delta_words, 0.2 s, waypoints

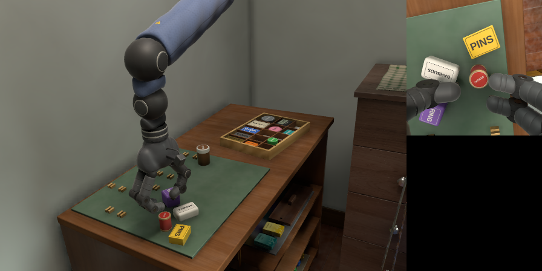R -128 513 766, 2 100 1, -71 2 -70, 32, tips 0 -28 159, 15 26 161, -15 26 161. Camera 597, -3 40 91, 100 7 0

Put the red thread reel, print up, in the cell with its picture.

R left 4 down 9 near 3 tipleft 1t500500500i500500500m500500500
